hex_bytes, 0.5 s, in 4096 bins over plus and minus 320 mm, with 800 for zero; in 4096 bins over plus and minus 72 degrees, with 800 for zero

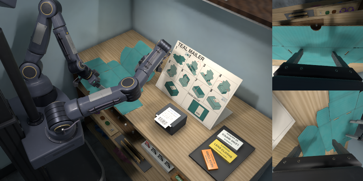R 44 946 1119, -41 88 24, -88 -32 -34, 101. L -212 1025 1084, 49 83 26, -46 0 89, 100. Base. Camera 1043, 0 71 71, 100 1 0

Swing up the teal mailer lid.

81581E7ED77E7387E81698007FF801800800800175800800800
